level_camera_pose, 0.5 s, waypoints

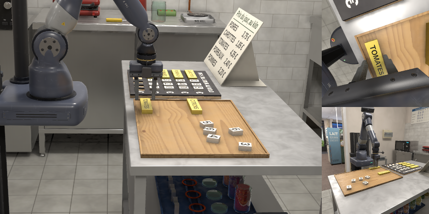R -33 547 1769, 0 100 0, 100 0 8, 46. Base. Camera 594, 1 31 95, 100 -4 0
R492637692500600500600500508046 B500500500

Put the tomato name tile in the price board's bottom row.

R493641691 B500500501
